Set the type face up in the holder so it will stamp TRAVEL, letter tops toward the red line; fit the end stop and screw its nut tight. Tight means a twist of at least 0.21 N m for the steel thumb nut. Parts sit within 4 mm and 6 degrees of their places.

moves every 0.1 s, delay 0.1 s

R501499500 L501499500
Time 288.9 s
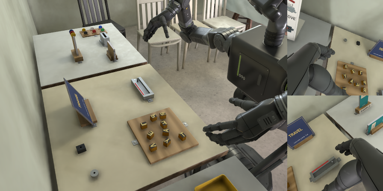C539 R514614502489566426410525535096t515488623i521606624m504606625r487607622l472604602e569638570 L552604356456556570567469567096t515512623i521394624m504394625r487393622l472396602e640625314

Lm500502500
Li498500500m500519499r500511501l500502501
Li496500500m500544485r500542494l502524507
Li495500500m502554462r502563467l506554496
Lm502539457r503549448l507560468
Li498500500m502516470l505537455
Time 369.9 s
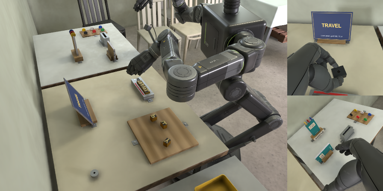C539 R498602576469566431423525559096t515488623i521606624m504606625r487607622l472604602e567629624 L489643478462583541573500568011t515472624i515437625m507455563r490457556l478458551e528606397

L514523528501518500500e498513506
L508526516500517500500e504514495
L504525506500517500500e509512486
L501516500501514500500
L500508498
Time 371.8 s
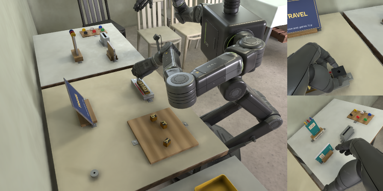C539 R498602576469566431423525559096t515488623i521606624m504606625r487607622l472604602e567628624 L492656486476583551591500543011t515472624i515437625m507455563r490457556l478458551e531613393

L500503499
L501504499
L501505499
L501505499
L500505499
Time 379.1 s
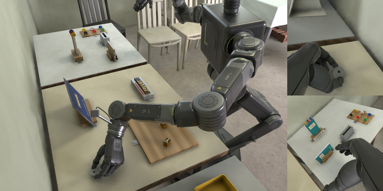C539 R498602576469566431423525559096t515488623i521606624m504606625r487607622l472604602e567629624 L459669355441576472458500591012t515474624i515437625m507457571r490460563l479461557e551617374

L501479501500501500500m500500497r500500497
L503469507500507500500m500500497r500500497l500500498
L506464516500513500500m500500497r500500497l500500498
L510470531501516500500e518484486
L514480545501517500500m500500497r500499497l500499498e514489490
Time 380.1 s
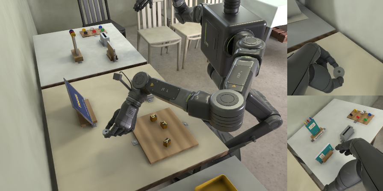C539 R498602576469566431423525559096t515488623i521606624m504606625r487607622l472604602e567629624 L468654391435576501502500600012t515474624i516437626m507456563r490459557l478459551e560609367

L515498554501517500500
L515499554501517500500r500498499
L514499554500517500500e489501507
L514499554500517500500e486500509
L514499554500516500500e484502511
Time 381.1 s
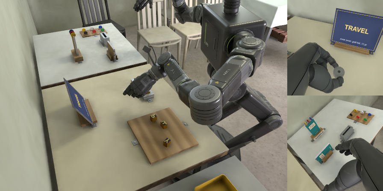C539 R498602576469566431423525559096t515488623i521606624m504606625r487607622l472604602e567629624 L483653450447576538559500581012t515474624i516437626m507455563r490456556l478458551e545612378

L514499554501516500500e477502524
L514499554501517500500
L513500551500517500500
L511502545500517500500e484503522
L509505537500516500500e489502515
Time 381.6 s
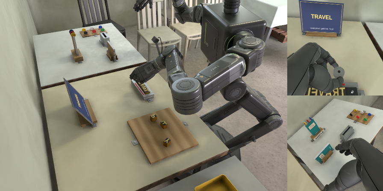C539 R498602576469566431423525559096t515488623i521606624m504606625r487607622l472604602e567629624 L490653478461576552580500560012t515474624i516437626m507455563r490456556l478458551e534614391

L507510526501517500500e498503504
L504513515501516500500
L502509505501510500500
Lt502487497
L500499499500501500500
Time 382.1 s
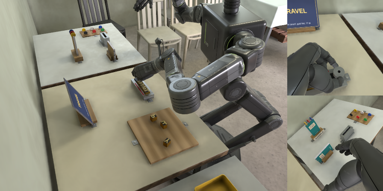C539 R498602576469566431423525559096t515488623i521606624m504606625r487607622l472604602e567629624 L492658487472576559591500542012t515473624i516437626m507455563r490456556l478458551e534616391

hold
hold
hold
L501499498
L501500497
L500501496
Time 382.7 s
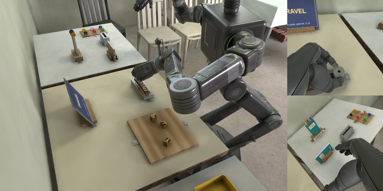C539 R498602576469566431423525559096t515488623i521606624m504606625r487607622l472604602e567629624 L492658486473576559591500542012t516473624i516437626m507455563r490456556l478458551e534615390

L499502496
L499502497
L500503498501500501500
L501504499
L501505499
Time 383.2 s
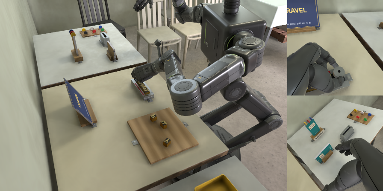C539 R498602576469566431423525559096t515488623i521606624m504606625r487607622l472604602e567629624 L492659485472575560591500542012t516473624i516437626m507455563r490456556l478458551e535617389

L501505499
L501504499
hold
hold
L499500498500507500500
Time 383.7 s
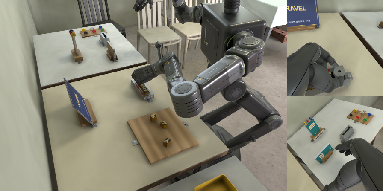C539 R498602576469566431423525559096t515488623i521606624m504606625r487607622l472604602e567629624 L492661486472575560591500542012t516473624i516437626m507455563r490456556l478458551e536618389

L498500498500515500500e509488485
L498500498500519500500
L498500498500520500500
L498500498500520499500
L499500498500518499500t498491498i501509498e505482491
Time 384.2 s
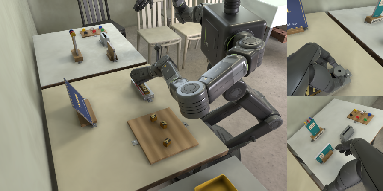C539 R498602576469566431423525559096t515488623i521606624m504606625r487607622l472604602e567629624 L491662485490575565599500515012t518473625i516436626m507455563r490456556l478458551e540612382

L500499499501511500500t499497499i500503499
Lt500501500i500499500
L501499499500501500500t500502500i500499500
L501498499498501500500t500502500i500499500
L501497501492501500500t500503500i500498500
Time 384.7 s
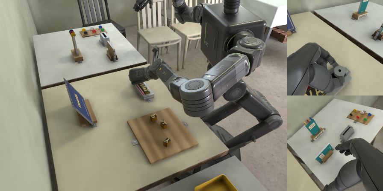C539 R498602576469566431423525559096t515488623i521606624m504606625r487607622l472604602e567629624 L491662485499575566600500502014t517474624i515434626m507455563r490456556l478458551e541608381

L501496503485500500500t500506500i500494500m500500502r500501501l500501501
L501496504481500500500t499510500i500489500m500501506r500501502l500500503e479470525
L501497503480500500500t498508500i500490500r500502506l500501503e479468529
L501497503480500500500m499500506r500501504l501502506
L501497503480500500500m499500506r500502506
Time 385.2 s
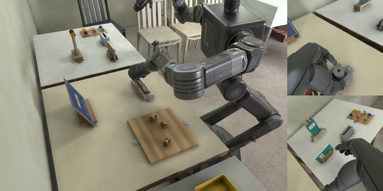C539 R498602576469566431423525559096t515488623i521606624m504606625r487607622l472604602e567629624 L492661486499592539600500502030t516485625i515422626m507456569r490459561l478460555e531595393

L501497503480500500500r500501505l500500503
L501498503480500500500m500500503r500501503l500500502
L501498504480500500500r500500502e487477539
L501498504481500500500
L501498502488500500500
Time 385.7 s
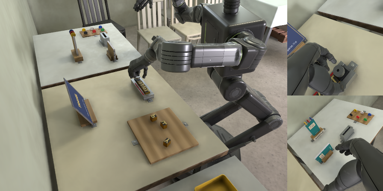C539 R498602576469566431423525559096t515488623i521606624m504606625r487607622l472604602e567628624 L492661487499600508600501502031t515485624i515422626m506456574r490460565l478461559e524583411

hold
L501499498499500500500
L501499499
hold
L501499501
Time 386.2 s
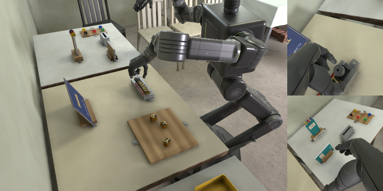C539 R498602576469566431423525559096t515488623i521606624m504606625r487607622l472604602e567628624 L492661487500600500600500501031t515485624i515422626m506456574r490460566l478461559e524582413

L507499501
L514499502
L515498508
L514499513
L517499511i500504499
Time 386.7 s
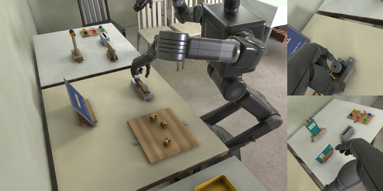C539 R498602576469566431423525559096t515488623i521606624m504606625r487607622l472604602e567628624 L496660489499600500600501502033t515485624i515417626m506456574r490460566l478461559e523582416

L521500504500500499500e499496508
L520499493i500508499
L514499483i499509499
L504500477
L493500479i499501500
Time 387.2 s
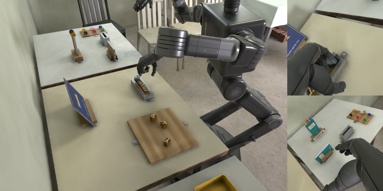C539 R498602576469566431423525559096t515488623i521606624m504606625r487607622l472604602e567628624 L504660487500600500600500501029t515485624i515425624m506456574r490460566l478461559e524581413

L485500487i500498501
L481499497i500497501
L483499507i500493501
L487499516i500491501
L497499522e493501520
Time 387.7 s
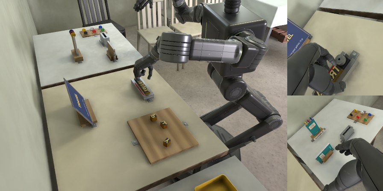C539 R498602575469566431423525559096t515488623i521606624m504606625r487607622l472604602e567629623 L496660486500600500600500502032t515485625i514419625m506456574r490460566l478461559e524582413

L508499521i502499500e494499520
L517499512i501502500e497497513
L521498502i501505500
L519500491i500505500
L514501483i499508500
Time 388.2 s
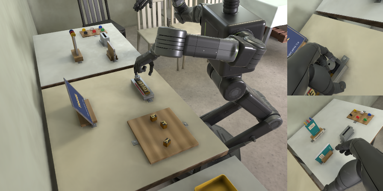C539 R498602576469566431423525559096t515488623i521606624m504606625r487607622l472604602e567628624 L502660492500600500600500501034t515485624i516416626m506456574r490460566l478461559e523582417

L503500478i499507499
L493500478i498502499
L485500487i499499500
L481499496e501499498
L483499508i499495501e497499509
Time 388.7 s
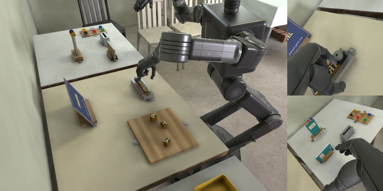C539 R498602575469566431423525559096t515488623i521606624m504606625r487607622l472604602e567629624 L499660483500600500600500502027t515485624i515428625m506456574r490460566l478461559e525582410

L487499516i499492501e494502516
L497499522i501493500e493503519
L507499521i502499500e495499520
L517498513i502503500
L522499503i501505500
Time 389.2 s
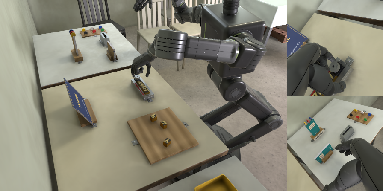C539 R498602576469566431423525559096t515488623i521606624m504606625r487607622l472604602e567628624 L497660491500600500600500502033t515485624i515417625m506456574r490460566l478461559e523581418

L520501492i501506500
L514500483i500508500
L503500478i499507500
L493499478
L485499487i498499500
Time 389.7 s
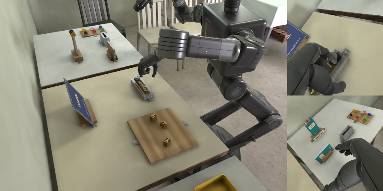C539 R498602576469566431423525559096t515488623i521606624m504606625r487607622l472604602e567628624 L503660485500600500600500501028t515485624i517427625m506456574r490460566l478461559e525581411

L481499496i498496500
L483500508i499495500e497498508
L485499515i499492500
L486499514i501492500
L486499507
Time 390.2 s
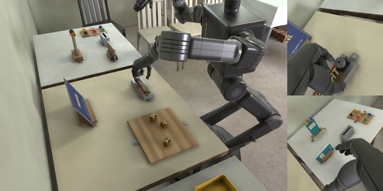C539 R498602576469566431423525559096t515488623i521606624m504606625r487607622l472604602e567629624 L495660486500600500600500502032t515485625i514420625m506456574r490460566l478461559e524582414

L491499500i501500500
Li500502501
hold
Li500502500
hold
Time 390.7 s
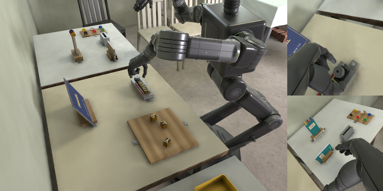C539 R498602576469566431423525559096t515488623i521606624m504606625r487607622l472604602e567628624 L492660487500600500600500502031t515485624i515421626m506456574r490460566l478461559e523582414

hold
L508499499
L515499500
L516499507
L515499513
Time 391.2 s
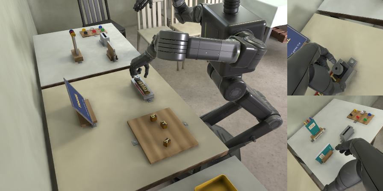C539 R498602576469566431423525559096t515488623i521606624m504606625r487607622l472604602e567628624 L495660488500600500600500502032t515485624i515420625m506456574r490460566l478461559e523582415

L518499511
L521499504i501507500e499496507
L520500492i500510500
L515500483500500500500i499510500
L504500477i499507500
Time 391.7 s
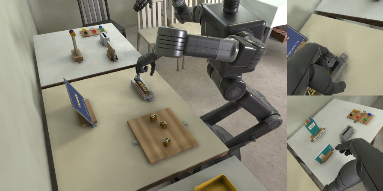C539 R498602576469566431423525559096t515488623i521606624m504606625r487607622l472604602e567628624 L504660490500600500600500501031t515485624i516423626m506456574r490460566l478461559e523581415

L494499479i499500500
L485499488i500497500
L481499497
L483499508i500496500e497499509
L488499515i500495500e495498518
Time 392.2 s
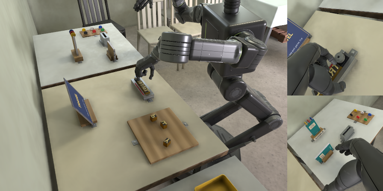C539 R498602576469566431423525559096t515488623i521606624m504606625r487607622l472604602e567629624 L498660483500600500600500502029t515485624i515426625m506456574r490460566l478461559e525582411

L498499521i501495500e494499520
L508499521
L517499513i502504500
L522500503i502507500
L519499491i501507500
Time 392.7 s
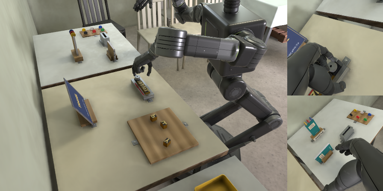C539 R498602576469566431423525559096t515488623i521606624m504606625r487607622l472604602e567628624 L501660492500600500600500501034t515485624i516416625m506456574r490460566l478461559e523581418

L514500483i499508500
L504500478i499505500
L494500479i498501500
L486499488i499498500e504496491
L481499497
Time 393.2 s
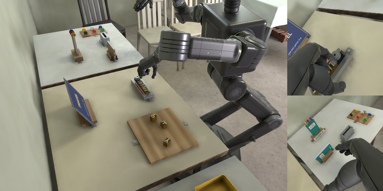C539 R498602575469566431423525559096t515488623i521606624m504606625r487607622l472604602e567628624 L502660484500600500600500501029t515485624i516425625m506456574r490460566l478461559e525581410

L483499507i499495500
L487499516i500493501
L497499522i501494501
L508500521i502499500
L518499513i502503500
